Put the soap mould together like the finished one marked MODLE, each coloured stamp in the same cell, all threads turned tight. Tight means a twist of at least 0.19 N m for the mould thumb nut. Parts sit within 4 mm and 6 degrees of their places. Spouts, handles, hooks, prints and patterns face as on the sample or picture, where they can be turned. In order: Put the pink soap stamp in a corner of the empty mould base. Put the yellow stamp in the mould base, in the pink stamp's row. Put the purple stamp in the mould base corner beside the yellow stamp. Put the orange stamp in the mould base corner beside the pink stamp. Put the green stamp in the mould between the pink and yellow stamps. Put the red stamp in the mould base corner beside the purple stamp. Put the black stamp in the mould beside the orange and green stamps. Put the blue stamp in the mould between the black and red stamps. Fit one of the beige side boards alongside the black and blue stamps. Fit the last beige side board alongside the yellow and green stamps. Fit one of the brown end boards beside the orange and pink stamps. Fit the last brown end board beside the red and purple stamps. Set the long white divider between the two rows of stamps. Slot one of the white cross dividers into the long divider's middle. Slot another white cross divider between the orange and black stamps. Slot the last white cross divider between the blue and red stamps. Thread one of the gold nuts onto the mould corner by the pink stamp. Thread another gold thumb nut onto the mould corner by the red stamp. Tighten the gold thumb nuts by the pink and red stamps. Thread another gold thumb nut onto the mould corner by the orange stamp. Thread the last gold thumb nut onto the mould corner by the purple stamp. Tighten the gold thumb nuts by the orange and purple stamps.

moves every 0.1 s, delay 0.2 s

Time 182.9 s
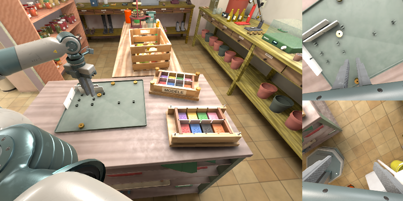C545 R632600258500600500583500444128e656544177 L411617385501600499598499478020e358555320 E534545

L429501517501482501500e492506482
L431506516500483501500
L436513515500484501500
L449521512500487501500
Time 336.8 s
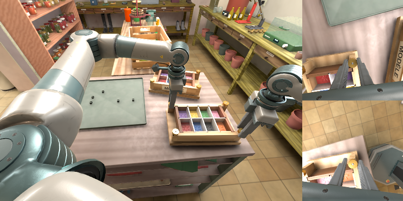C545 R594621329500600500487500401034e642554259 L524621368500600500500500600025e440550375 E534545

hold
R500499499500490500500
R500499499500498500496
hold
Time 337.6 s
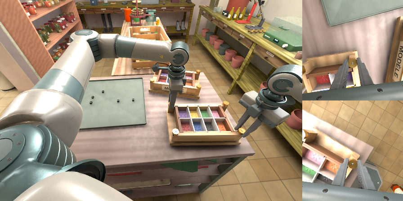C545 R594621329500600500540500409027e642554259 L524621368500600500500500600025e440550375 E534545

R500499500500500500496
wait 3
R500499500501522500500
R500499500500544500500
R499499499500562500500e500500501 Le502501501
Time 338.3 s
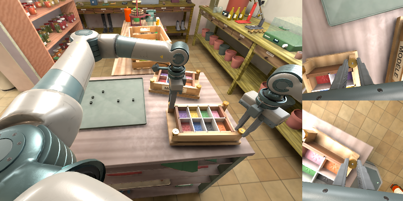C545 R594621329500600500540500409024e642554259 L524621368500600500500500600025e440550376 E534545

R499500499500568500500
R498500500501569500496
R499500500500570500500
R499499500500570500500
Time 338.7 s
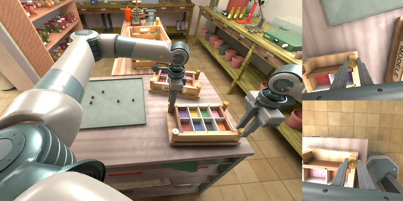C545 R594621329500600500478500402028e642554259 L524621368500600500500500600025e440550376 E534545

R500499500500570500500e499499502
R500499500500569500496
R500499500501569500496
R500499499500569500500
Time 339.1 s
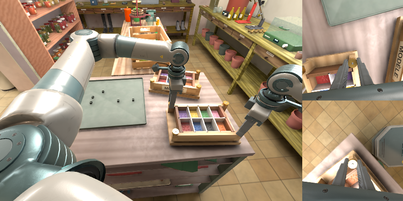C545 R594621329500600500415500447027e642553259 L524621368500600500500500600025e440550376 E534545

R500499499500569500500
R500499499500569500500
R500499499500568500500
R499500499500569500500
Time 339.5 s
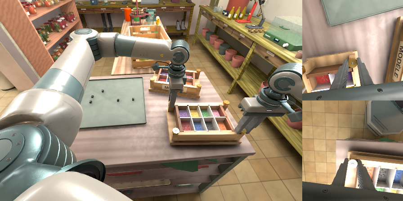C545 R594620329500600500402500521024e642553259 L524620368500600500500500600025e440549375 E534545

R499500499500569500500
R499500499500569500500e499500501
R499500499500569501500 Le501501500
R499500499500569500500e499500501
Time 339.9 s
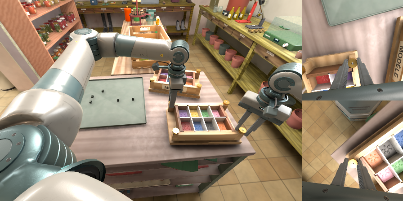C545 R594620329501600500445500583027e642554259 L524620368500600500500500600025e440549375 E534545

R498500499500565500496 Le501504500
R498499500500547500496e499499502
hold
R499499500500511500500
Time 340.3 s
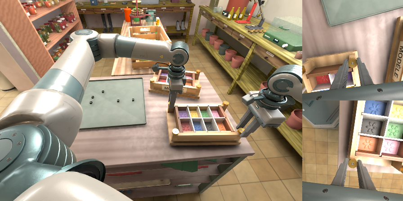C545 R594621329500600500522500597028e642555259 L524621368500600500500500600025e440549376 E534545

hold
R500499500
hold
hold
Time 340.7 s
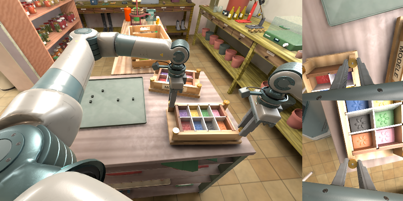C545 R594620329500600500532500595027e642553259 L524620368500600500500500600025e440549375 E534545

hold
R500499500500500500520 L500499499500500500521
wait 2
L499499499
R500496498 L499496499
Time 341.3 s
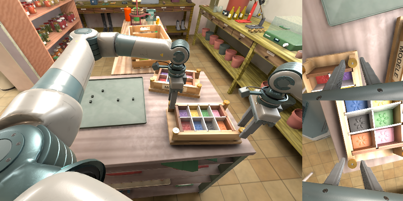C545 R594620329500600500532500595047e642553259 L524620368500600500500500600046e440549375 E534545

R500490498 L499490499
R500478498 L499478498
R499463496 L498463496
R495454486 L493454488
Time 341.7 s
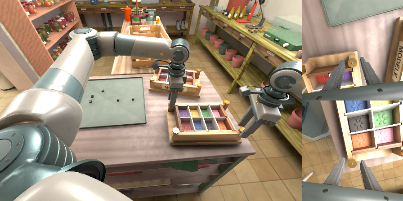C545 R594616329500600500532500595047e642552259 L524616368500600500500500600046e440548375 E534545

R490454472 L483453476
R487461461 L477460467e484478496
R487469459 L475469465
R489477465 L479477470500500500500
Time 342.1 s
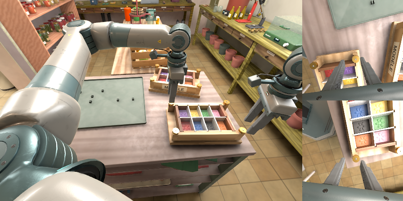C545 R591602320501600500532500595047e644544256 L519602361500600500500500600046e436541374 E534545

R492485475 L485485479
R495491485 L491491487
L496496493
R499498496
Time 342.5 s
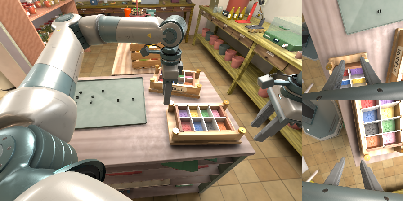C545 R589598313501600500532500595047e646541252 L515598355501600500500500600046e432538373 E534545

L499499498
hold
hold
hold
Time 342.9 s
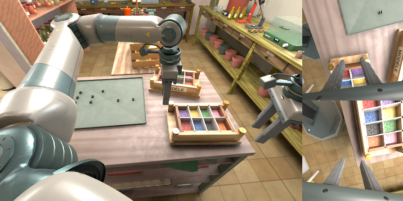C545 R588597312500600500532500595047e646540251 L514597354500600500500500600046e432537373 E534545

hold
hold
hold
hold
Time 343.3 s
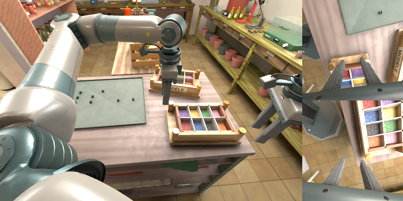C545 R588597312500600500532500595047e646540251 L514597354500600500500500600046e432537373 E534545

hold
hold
hold
hold
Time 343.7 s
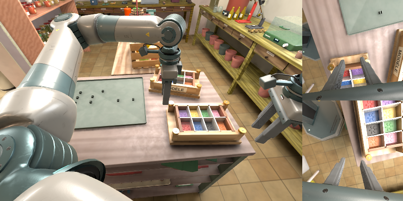C545 R588597312500600500532500595047e646540251 L514597354500600500500500600046e432537373 E534545

done
